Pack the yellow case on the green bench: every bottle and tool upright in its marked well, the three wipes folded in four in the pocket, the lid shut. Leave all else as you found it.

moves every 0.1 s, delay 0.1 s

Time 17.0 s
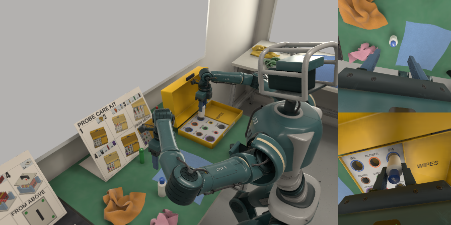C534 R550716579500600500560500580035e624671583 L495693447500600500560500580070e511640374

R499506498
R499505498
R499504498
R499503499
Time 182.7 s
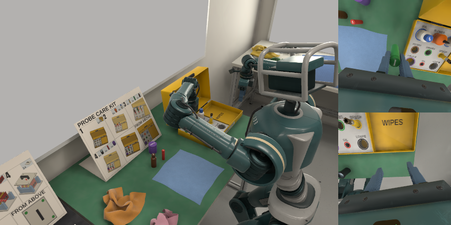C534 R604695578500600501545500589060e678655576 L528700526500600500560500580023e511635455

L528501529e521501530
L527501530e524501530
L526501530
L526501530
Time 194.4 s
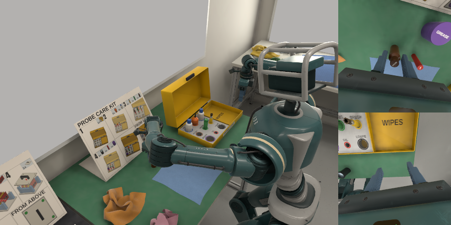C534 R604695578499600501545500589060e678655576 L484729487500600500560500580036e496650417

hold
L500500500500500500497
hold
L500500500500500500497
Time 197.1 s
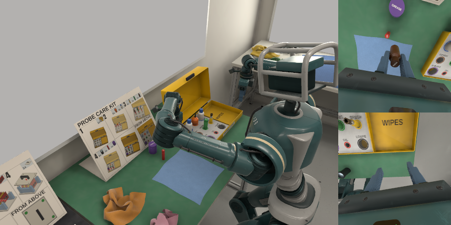C534 R604695578499600501545500589060e678656576 L508707504500600499560500580026e500638431

L532500524e509494528
L531500525
L530500527
L529501529
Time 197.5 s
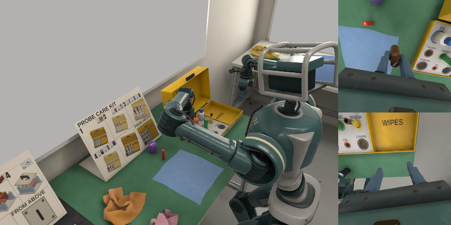C534 R604695578499600501545500589060e678655576 L522707515500600499560501580026e505637444

L527501530
L526500531
L525501531
L525502531
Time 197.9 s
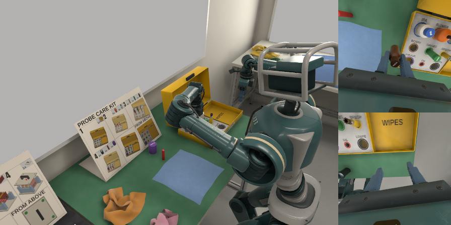C534 R604695578500600501545500589060e678655576 L534707528500600499560501580026e512638459

L524503530e522504529
L521506527e521505526
L513512518e513508517
L506516508e505509508
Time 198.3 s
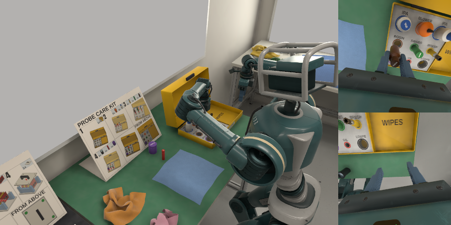C534 R604695578499600501545500589060e678655576 L542710540500600499560501580026e521641470

L502515503e501508503
L500512501e500506502
L500509500
L500505500
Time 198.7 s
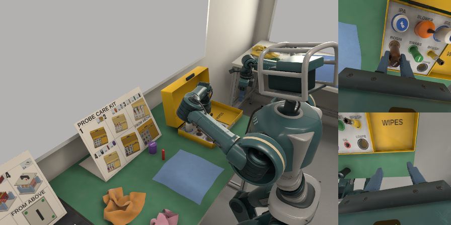C534 R604695578499600501545500589060e678655576 L543716540500600500560500580026e521644471

L500502500
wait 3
L500500500
L500501500
L500504500
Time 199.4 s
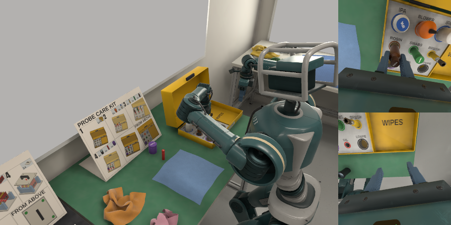C534 R604695578499600501545500589060e678655576 L543717540500600500560500580026e521645471

L500506500
L500506500
L499505499
L499504499
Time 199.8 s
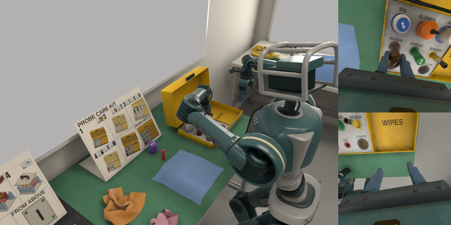C534 R604695578499600501545500589060e678655576 L543719540500600500560500580026e521646471

L500503500
hold
hold
hold
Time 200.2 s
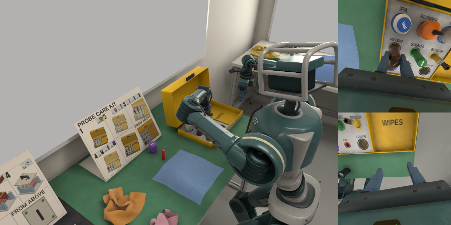C534 R604695578499600501545500589060e678655576 L543720540500600500560500580026e521646471

hold
L500500500
L500501500
L500503500
L500505500
L500505501
L500506501
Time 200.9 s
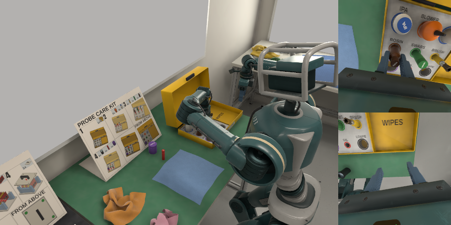C534 R604695578499600501545500589060e678655576 L543722540500600500560500580026e521647472

L500506500
L500507500
L500506500
L500506500
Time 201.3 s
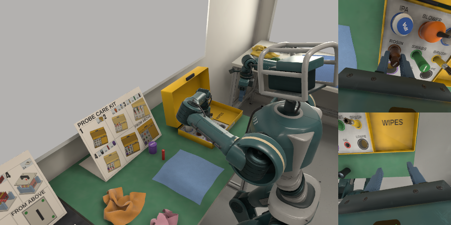C534 R604695578499600501545500589060e678655576 L543725540500600500560500580026e521649472

L500506500
L500505500
L500504500
L500503500
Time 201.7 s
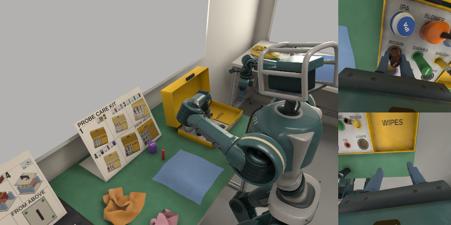C534 R604695578499600501545500589060e678655576 L543727540500600500560500580026e521650472

hold
hold
hold
L500500500500500499513
hold
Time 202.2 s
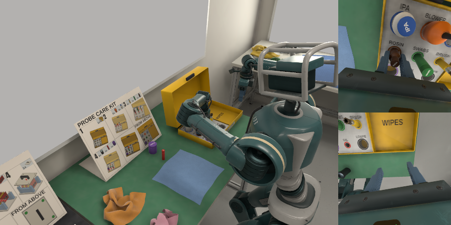C534 R604695578499600501545500589060e678655576 L543727540500600500560500580028e521651472

hold
hold
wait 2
L500498500500500501500
L500495500
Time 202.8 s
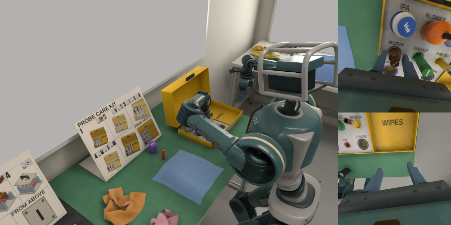C534 R604695578499600501545500589060e678655576 L543727540501600500560500580039e521650472

L500491500500500501500
L500487499
L500482499
L500478500
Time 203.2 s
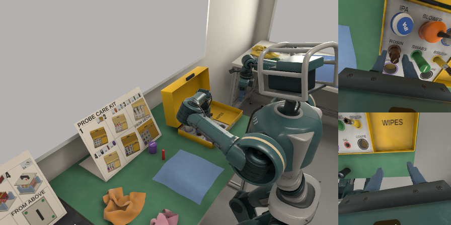C534 R604695578499600501545500589060e678655576 L542723540499600500560501580039e521647471

L500476500
L499475499
L495476495
L488478489
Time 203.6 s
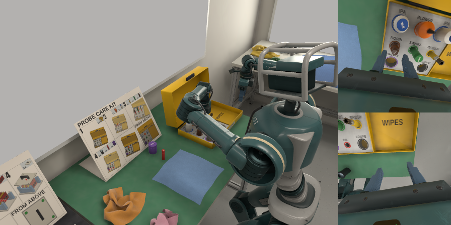C534 R604695578499600501545500589060e678655576 L542712540499600500560501580039e520642469

L480485482
L474493477e483491477
L471497475
L471497475
